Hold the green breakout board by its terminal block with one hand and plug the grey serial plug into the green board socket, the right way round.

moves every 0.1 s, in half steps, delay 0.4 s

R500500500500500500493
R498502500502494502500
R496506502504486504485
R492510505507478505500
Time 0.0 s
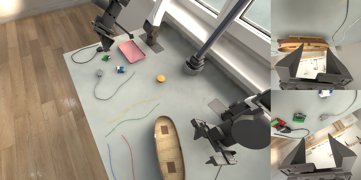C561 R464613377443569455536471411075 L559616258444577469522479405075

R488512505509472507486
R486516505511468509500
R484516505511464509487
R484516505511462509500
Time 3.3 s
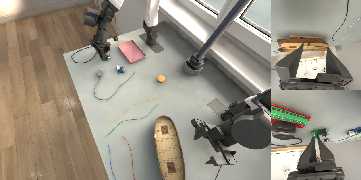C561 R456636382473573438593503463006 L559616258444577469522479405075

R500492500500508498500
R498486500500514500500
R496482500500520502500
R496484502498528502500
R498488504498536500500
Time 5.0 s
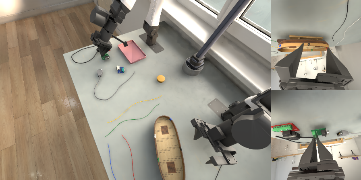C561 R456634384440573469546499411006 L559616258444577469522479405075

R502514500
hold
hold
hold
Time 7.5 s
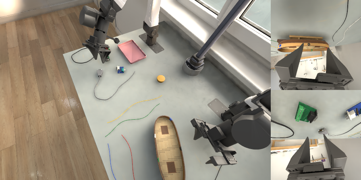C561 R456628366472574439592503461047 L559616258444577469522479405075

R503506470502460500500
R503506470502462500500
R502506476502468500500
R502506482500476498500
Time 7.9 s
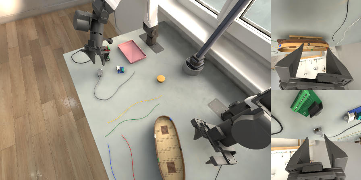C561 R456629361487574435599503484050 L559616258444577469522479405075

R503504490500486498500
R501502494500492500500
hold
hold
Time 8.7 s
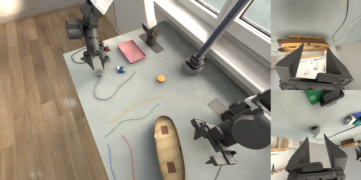C561 R457631356506575435599503512050 L559616258444577469522479405075

R503534508502504500500
R501524506
hold
hold
R500504502500500500460
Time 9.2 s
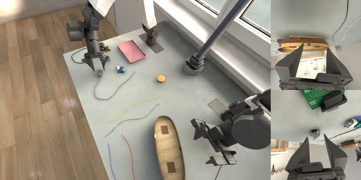C561 R457635356505575434599504511050 L559616258444577469522479405075

R500504502500500500460
R500504502500500498464
hold
hold
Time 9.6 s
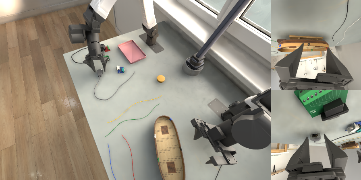C561 R456637357504576435599503510048 L559616258444577469522479405075

hold
R504496496
R509488487
R516482476500498500500
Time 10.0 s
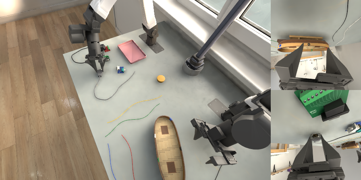C561 R456637357505575434599503511030 L559616258444577469522479405075

R525478463498494502500
R535478446498492502500
R542480436498492502500
R547486427498490502500
R549490425498490502500
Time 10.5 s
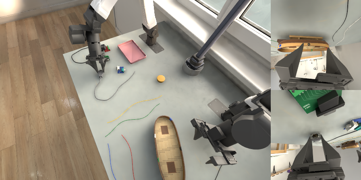C561 R460635353507576435599502512030 L559616258444577469522479405075

R551492427498492500500
R551498429498492500500
R546506439500492500500
R537512450500492500500
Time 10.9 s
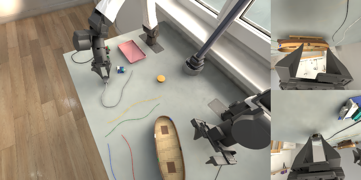C561 R470633339510575435598502518030 L559616258444577469522479405075

R527516463
R521518470500496500500
R512518479
R507516487500500500518
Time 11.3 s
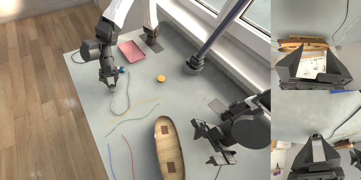C561 R479634327514575436597502524030 L559616258444577469522479405075

R503512494500500500500
hold
hold
hold
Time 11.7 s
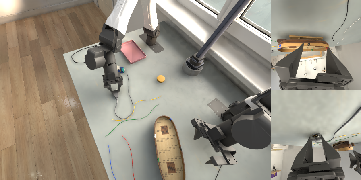C561 R482637323515575435597503525035 L559616258444577469522479405075

hold
R502496504 L487498511506494497500
R501484508 L474496523512486495493
R498472518500498500500 L461494530515478493500
R489464531496498502500 L455492534517474492493
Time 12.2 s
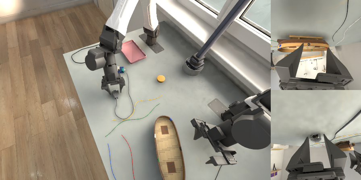C561 R482637323515575435597503525048 L559616258444577469522479405075

R476464548494498503500 L452490541521472490500
R472472567 L450490547523472490495
R472484585496498500500 L448492549523470490500
R473490597496496498500 L448494549523470488496
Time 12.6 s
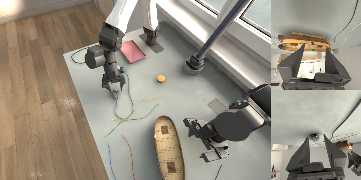C561 R481633326516575436597502526048 L552615264451582470534487407064

R471492601496496498500 L448494547523470488500
R469492597496496500500 L448492545523470488495
R469494595496496500500 L448494547523470488500
R471496591496496500500 L446498549523470490500
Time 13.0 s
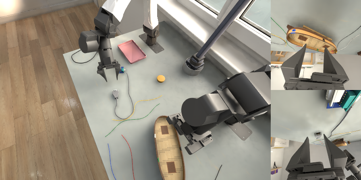C561 R475629343516573434596503527048 L541614273463589475553498415055

R470500589496496498500 L449504551523470490500
R470504585 L449508551525470488500
R469506579496498500500 L446516549525470488500
R475506571 L446522547523470488500
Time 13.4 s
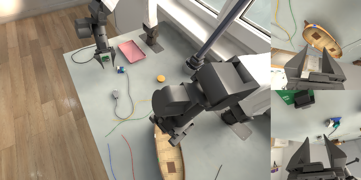C561 R468629362518572433595504530048 L531612283473595483569507428050

R477504558496498498500 L448524549523470488500
R480504544 L446524549525470490500
R487502527 L446526547525470490500
R493500513 L444526548523470488500
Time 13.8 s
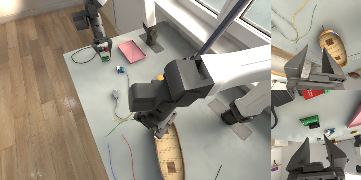C561 R462630378519571432595505531048 L520615292483598495583512446050

L444526548523470488500
L444526549525470488500
L448526549525470488500
R496500500 L449526551525470488500
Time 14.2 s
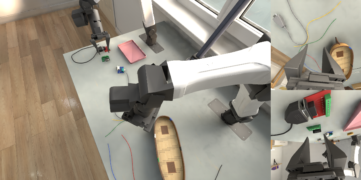C561 R460631385520570432595504532048 L509620301489599508593513467050

L449528551523470490500
L447528551523470488500
L449526551523472488500
L450526547523474490500
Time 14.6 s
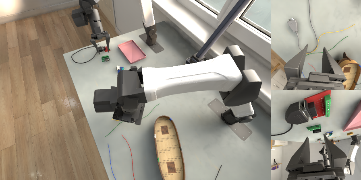C561 R460631385520570432595504532048 L496626312492597525599510492050

L462522540519478490500
L471518533515482491500
L482512522
L493508513506494495500
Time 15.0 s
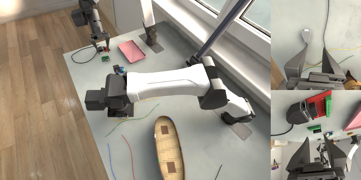C561 R460631385520570432595504532048 L487630321492593537599504510050

hold
hold
hold
R500508498 L496506504504494502500
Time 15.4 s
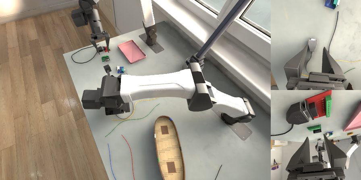C561 R460631385520570432595504532048 L482632325492590542598500519050

R502516496 L489508507507486505497
R504524496 L489512511507486505500
R504528496 L488514505507488507500
R503528494 L492514503
